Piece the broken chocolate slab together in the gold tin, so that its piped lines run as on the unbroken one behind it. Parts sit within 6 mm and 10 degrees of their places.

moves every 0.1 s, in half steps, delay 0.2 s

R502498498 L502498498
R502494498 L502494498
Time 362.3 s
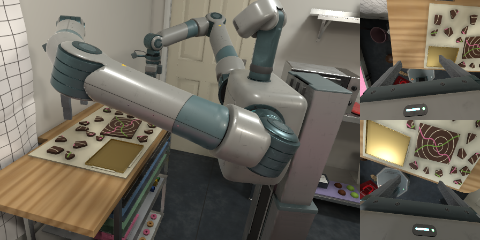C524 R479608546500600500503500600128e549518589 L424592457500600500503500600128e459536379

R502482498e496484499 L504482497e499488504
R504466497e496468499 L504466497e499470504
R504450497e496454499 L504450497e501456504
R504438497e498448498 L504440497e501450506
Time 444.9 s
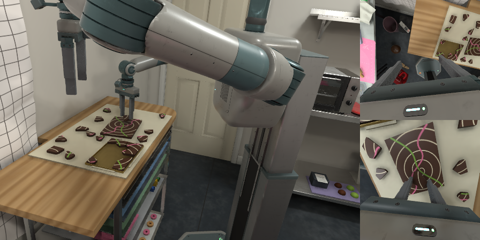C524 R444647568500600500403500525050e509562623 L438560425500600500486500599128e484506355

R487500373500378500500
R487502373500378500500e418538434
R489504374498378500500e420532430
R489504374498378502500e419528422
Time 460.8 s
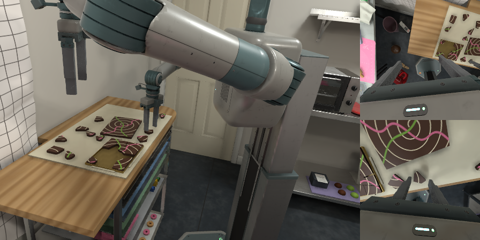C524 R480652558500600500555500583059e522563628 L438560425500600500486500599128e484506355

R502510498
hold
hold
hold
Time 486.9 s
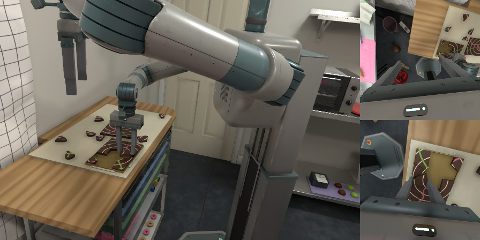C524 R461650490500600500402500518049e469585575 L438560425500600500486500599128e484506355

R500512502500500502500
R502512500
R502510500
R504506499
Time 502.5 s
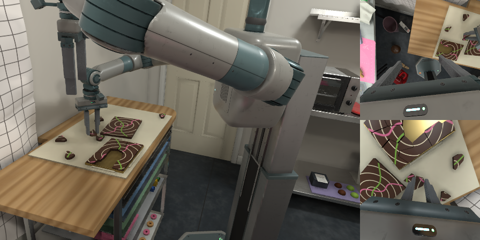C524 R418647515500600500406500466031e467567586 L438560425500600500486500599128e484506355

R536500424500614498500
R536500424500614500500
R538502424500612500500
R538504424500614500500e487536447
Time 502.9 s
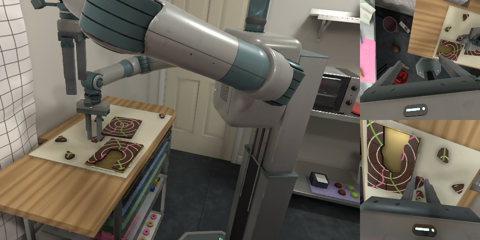C524 R424647504500600500404500527031e465573578 L438560425500600500486500599128e484506355

R538506424500616500500
R538506424500616500500
R538506424500616500500
R535506429498608500500
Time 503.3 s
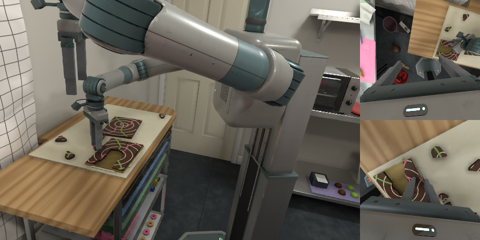C524 R430648490500600501446500584031e463580568 L438560425500600500486500599128e484506355

R532506437498596500500
R526504450498578500500
R519502463500558500500
R513500476500538500500
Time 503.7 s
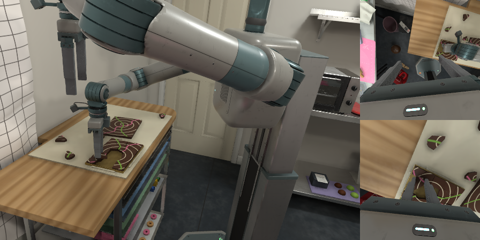C524 R436649478500600500504500600031e463588558 L438560425500600500486500599128e484506355

R508500487500522500500
R505498495500512500500
hold
R502498500
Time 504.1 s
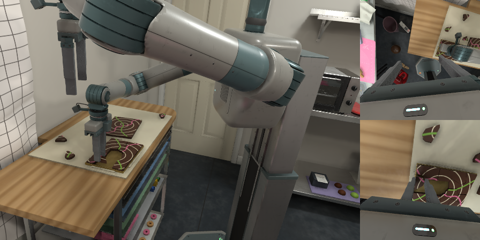C524 R437650475500600500523500597031e464591555 L438560425500600500486500599128e484506355

Re496494499
hold
hold
hold
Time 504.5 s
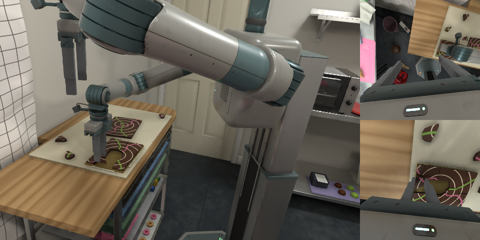C524 R437650475500600500523500597031e463590555 L438560425500600500486500599128e484506355

hold
hold
R502498502
R503498504
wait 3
R502502500
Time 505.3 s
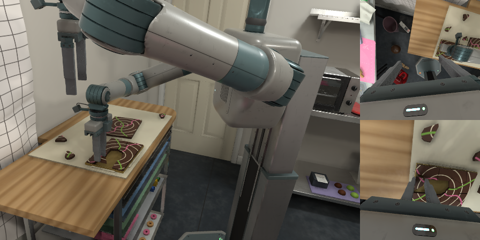C524 R437650475500600500523500597031e463590556 L438560425500600500486500599128e484506355

R502508500
R502512500
R502512500
R502510500
R502510500500500502500
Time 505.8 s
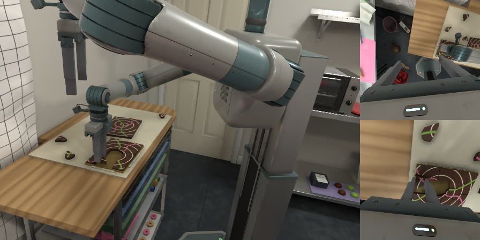C524 R437652475500600500523500597031e464591556 L438560425500600500486500599128e484506355

R498508500
R496506499
R494502499
hold
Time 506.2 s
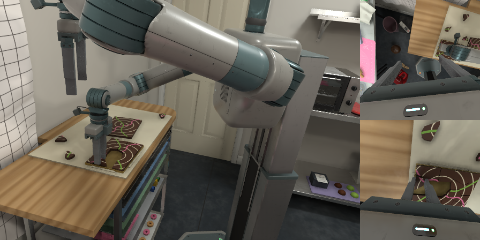C524 R437653475500600500523500597031e464592555 L438560425500600500486500599128e484506355

R498498500
hold
hold
hold
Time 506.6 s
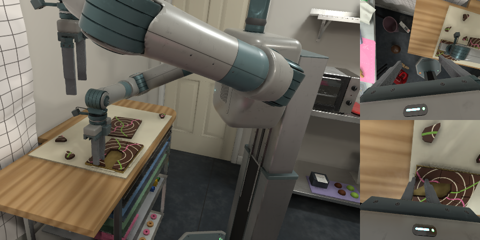C524 R436654475500600500523500597031e464592555 L438560425500600500486500599128e484506355

R502498500500500500528
hold
hold
hold
R502494502
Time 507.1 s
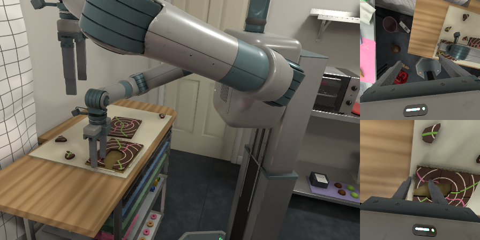C524 R436654475500600500523500597059e464592555 L438560425500600500486500599128e484506355

R502484502
R500474512500504500500
R494466529500510500500
R484468563500522500500
R472478605500536500500
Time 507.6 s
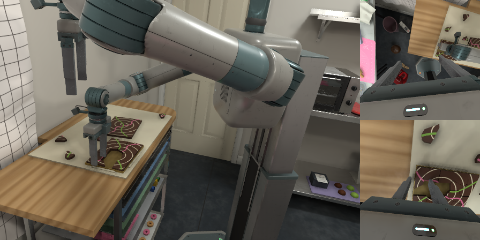C524 R436650477500600500525500597059e464590557 L438560425500600500486500599128e484506355

R464488636500546500500e532480603
R461494655500552500500e541478609
R459496659500554500500e547476607
R459498661500556500500e550478598
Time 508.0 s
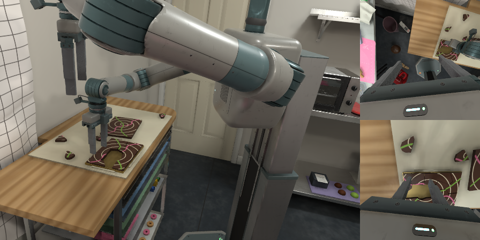C524 R430647495500600500546500589059e469587574 L438560425500600500486500599128e484506355

R457498659500556500500e549476590
R457500659500556500500e547476580
R457502659500556500500e544474569
R457504661502556502500
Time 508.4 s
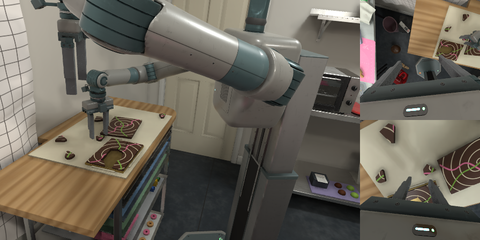C524 R422648524500600500574500568059e478582591 L438560425500600500486500599128e484506355

R459506659502554502500
R461506655502552502500
R463506642500548500500
R467506628500544500500
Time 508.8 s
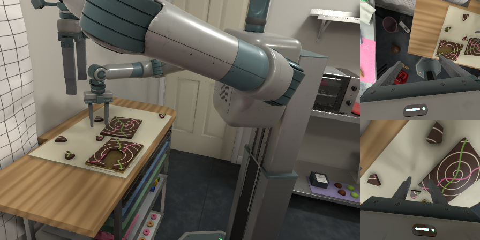C524 R413649557500600500594500535059e486578602 L438560425500600500486500599128e484506355

R474504602500536502500
R480502577502528502500
R486498548502518502500
R493498525502510502500
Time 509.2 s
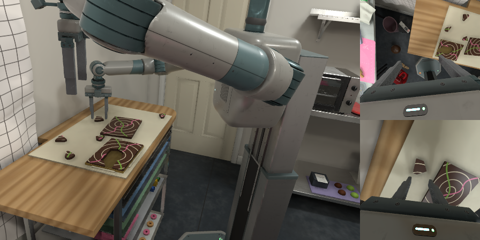C524 R408650576500600499599500513059e488576605 L438560425500600500486500599128e484506355

R497498510
hold
hold
R504496499
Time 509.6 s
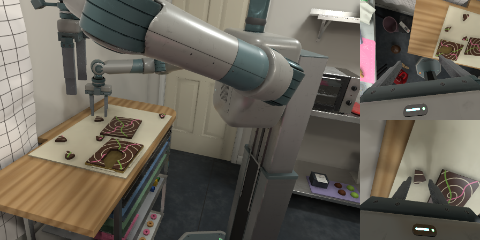C524 R406651581500600500600500506059e489576605 L438560425500600500486500599128e484506355

hold
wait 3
R501496496
hold
hold
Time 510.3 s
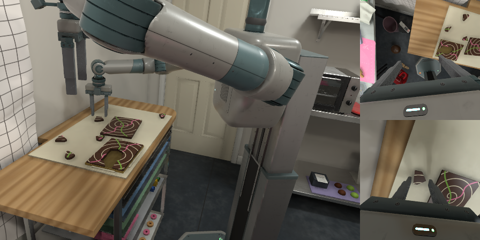C524 R407650581500600500600500506059e489576605 L438560425500600500486500599128e484506355

hold
R504506497
R504514497
R504520497e493506491
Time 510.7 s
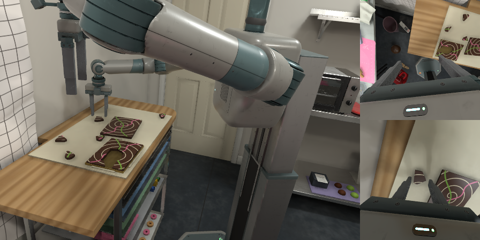C524 R407651581500600500600500506059e489576605 L438560425500600500486500599128e484506355

R502520498e491504491
R502514498
R502508498
R502502498
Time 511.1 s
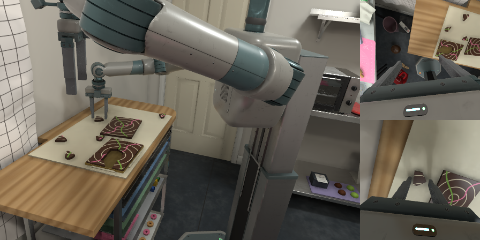C524 R407655581500600500600500506059e488577605 L438560425500600500486500599128e484506355

hold
hold
hold
R502498498500500500484
hold
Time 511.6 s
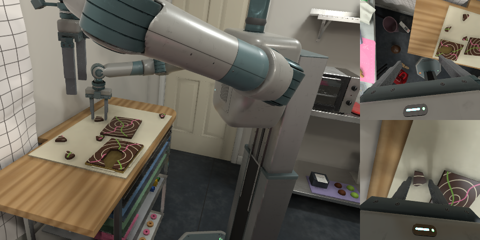C524 R406655580500600500600500506059e488577605 L438560425500600500486500599128e484506355

hold
hold
R504492499
R504484499500500500496
R504472497
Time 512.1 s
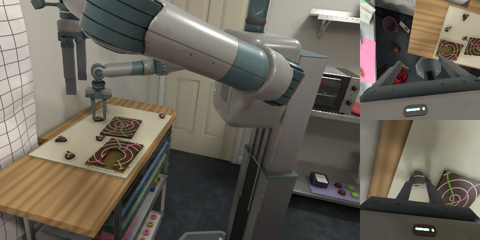C524 R406655580500600500600500506046e488577605 L438560425500600500486500599128e484506355

R503462495
R509458481500486500500
R518460457500464500500
R532470421500436500500
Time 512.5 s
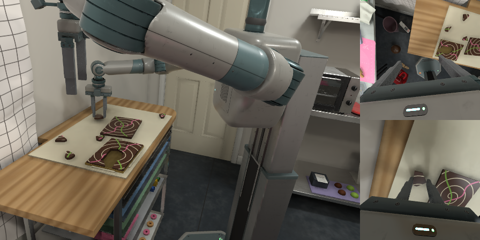C524 R407650579500600500600500509045e488575606 L438560425500600500486500599128e484506355

R545482387502410500500
R556492361500390500500
R560496350500380498500
R560498347500378498500e464512460
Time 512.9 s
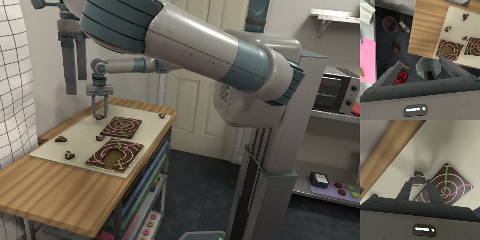C524 R415646558499600501577500564045e488576605 L438560425500600500486500599128e484506355

R560498347500378498500
R560498347500376498500
R562500348500376498500
R562502348500376498500
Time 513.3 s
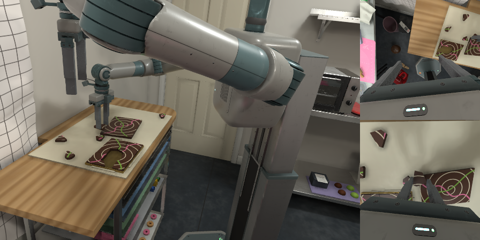C524 R424646534500600501520500598045e481578597 L438560425500600500486500599128e484506355

R562506348500378500500
R560506349500378500500e441514409
R559506353500382500500
R554506363500390498500
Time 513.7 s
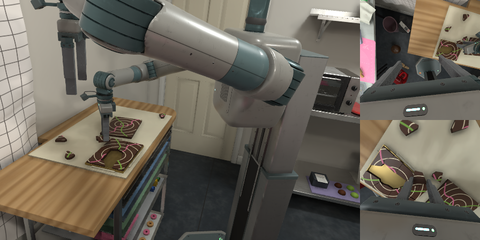C524 R435648507500600501445499584045e472582583 L438560425500600500486500599128e484506355

R548506378498402498500
R539504402498420498500
R530502427498440500500
R522500453500460500500
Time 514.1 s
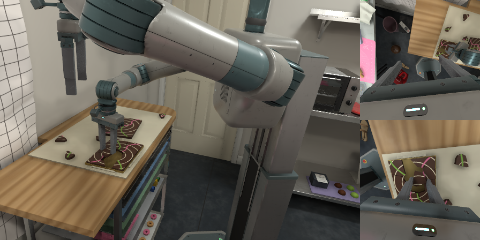C524 R444649484500600500406500534045e463583566 L438560425500600500486500599128e484506355

R513500474500476500500
R508500487
hold
R502498500
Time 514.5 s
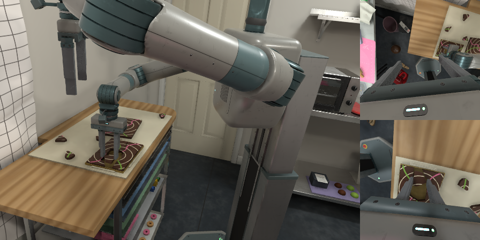C524 R446649477500600501401500516045e461583561 L438560425500600500486500599128e484506355

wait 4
R502500502
hold
hold
R502498502
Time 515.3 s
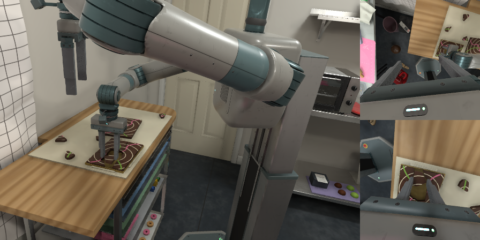C524 R446650478500600500401500516045e461584561 L438560425500600500486500599128e484506355

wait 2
R502502502500498500500
R502506502500496500500
R502510502
R502512502
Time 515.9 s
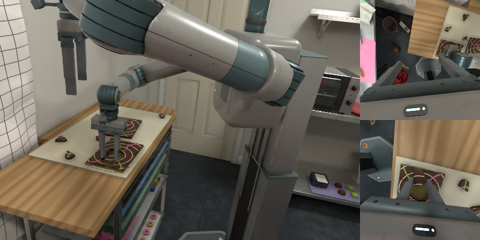C524 R447651478500600500401500514045e462584561 L438560425500600500486500599128e484506355

R502512502
R502510500
R502506498
R501504494
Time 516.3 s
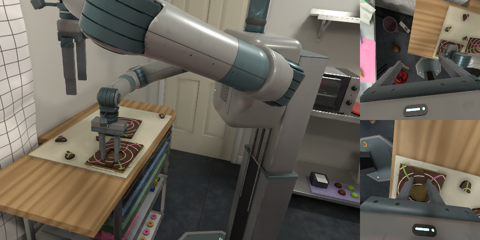C524 R447653478500600500401500514045e462585561 L438560425500600500486500599128e484506355

R501502494
R503502492
hold
hold
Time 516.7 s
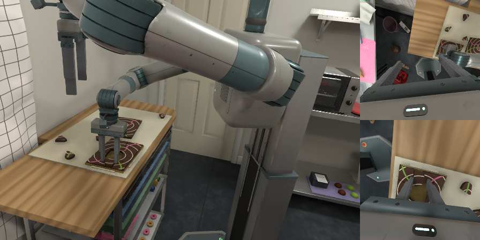C524 R447654477500600500401500514045e462585560 L438560425500600500486500599128e484506355

R502498498
hold
R502498500
hold
hold
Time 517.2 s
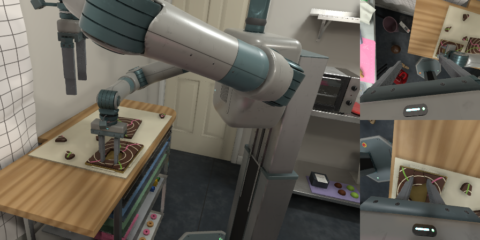C524 R447654476500600500401500514045e462586559 L438560425500600500486500599128e484506355

R502498500500500500512
hold
hold
hold
R502494502
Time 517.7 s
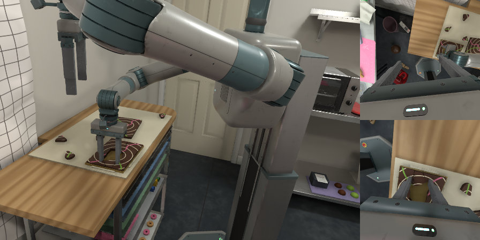C524 R447654476500600500401500514057e462586559 L438560425500600500486500599128e484506355

R502484502
R493474507500504502500
R476466515500514502500
R446470536500530500500
R413478556498548500500
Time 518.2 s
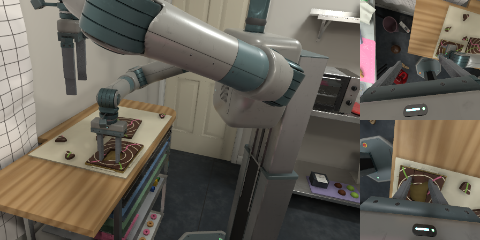C524 R445650477500600501401499517057e461584560 L438560425500600500486500599128e484506355

R385490576498562500500e503476534
R368494587500572500500
R363496589500576500500
R363498589500576502500
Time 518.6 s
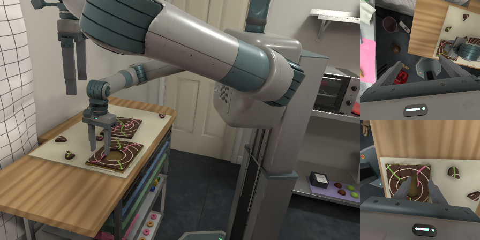C524 R429648487500600500411500545057e462580566 L438560425500600500486500599128e484506355

R365502587500574502500
R366506587500572502500
R378508579500568502500
R391508571503560504500
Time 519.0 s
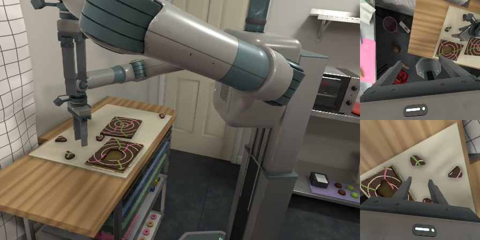C524 R401648505501600499446501584057e461577566 L438560425500600500486500599128e484506355

R411506559503550504500
R433506543503538504500
R457504528500524502500
R478500513500514502500
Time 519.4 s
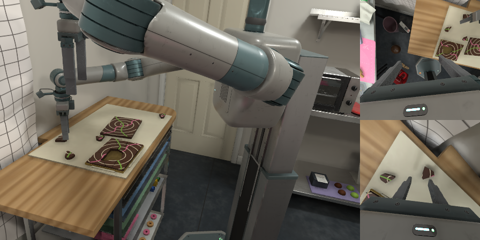C524 R383650517501600500477501597057e457575559 L438560425500600500486500599128e484506355

R491498505
R498498500
hold
hold
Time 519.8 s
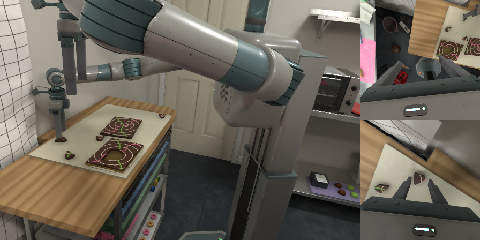C524 R380650519500600500483500599057e456574557 L438560425500600500486500599128e484506355

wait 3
R504498497
hold
hold
R502506500
R502514500
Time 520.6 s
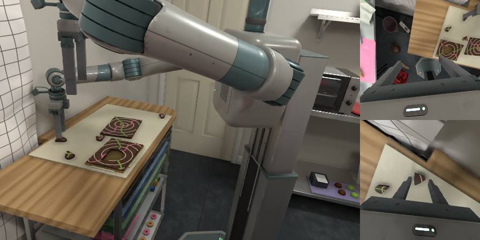C524 R380651519500600500483500598057e456575557 L438560425500600500486500599128e484506355

R504520499
R502520500
R502514500
R502508500
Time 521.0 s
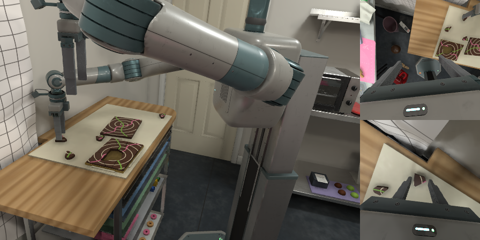C524 R380655518500600500482500598057e457576556 L438560425500600500486500599128e484506355

hold
R504500501
hold
hold
